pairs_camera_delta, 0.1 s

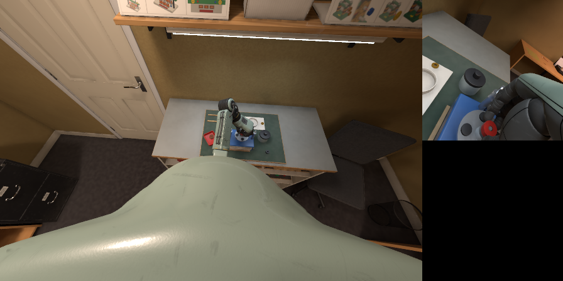R 203 -52 907, 0 48 88, 96 25 -14, 20, tips 17 36 149, 31 77 150, 8 74 150, -13 52 67. Camera 915, 0 -47 -88

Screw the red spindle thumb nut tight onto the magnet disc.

position x=+0 y=-1 z=+0 rotation rx=+0.0 ry=+0.1 rz=+0.0 grip=+4 thumb thumb_x=+2 thumb_y=-2 thumb_z=-1 index index_x=+0 index_y=+2 index_z=+0 middle middle_x=+0 middle_y=+3 middle_z=-1 ring ring_x=+0 ring_y=+0 ring_z=+0
